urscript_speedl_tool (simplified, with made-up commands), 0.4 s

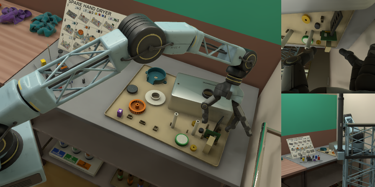R 394 856 687, -18 86 -47, 92 -1 -38, 72, tips 0 -49 176, 30 125 157, 0 47 178, -30 125 157. Base. Camera 1823, 7 72 69, 100 -9 0

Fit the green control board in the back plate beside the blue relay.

speedl(in_tool([0.017, 0.004, 0.028, 0.00, 0.00, 0.00]), a=5)
rq_move(133)
set_thumb([0.000, 0.000, 0.000])
set_index([0.000, 0.000, 0.000])
set_middle([0.000, 0.000, 0.000])
set_ring([0.000, 0.000, 0.000])
set_base([0.000, 0.000, 0.000])
